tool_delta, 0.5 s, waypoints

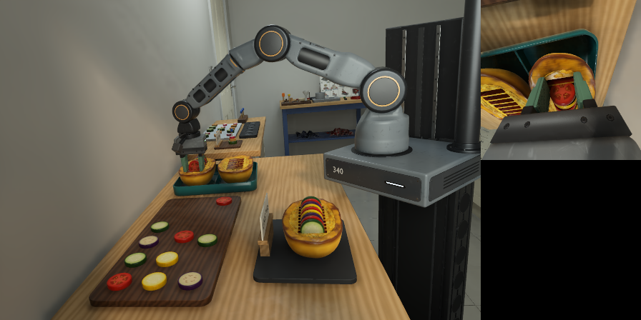R -186 322 1124, -1 100 3, -100 -1 8, 42. Base. Camera 1253, -3 27 96, 100 10 0

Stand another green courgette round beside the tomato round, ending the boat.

R500500503500504500515 B500500500
